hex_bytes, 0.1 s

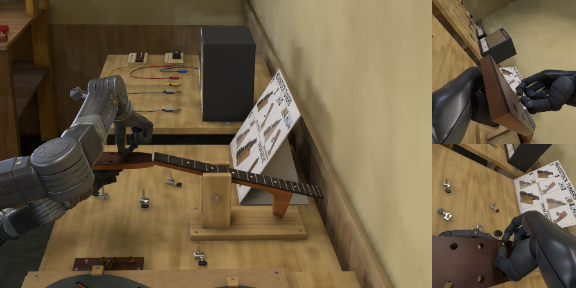R -201 672 1512, 0 100 0, 44 0 90, 1, tips 18 35 106, 20 58 108, 7 44 68, -10 41 61, -22 40 55. L -215 694 1513, 96 -26 10, 11 1 -99, 5, tips 16 -33 124, 16 -60 125, 7 -45 62, -10 -43 56, -22 -42 51. Base. Camera 865, 1 39 92, 100 -2 0

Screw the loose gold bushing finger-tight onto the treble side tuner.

7FD7FA802809807A74FFF7FC80F7F47FE7E87F08008008008008008008058087F1800800800800800800FFF800800800800800800800800800800800800800800800800800800
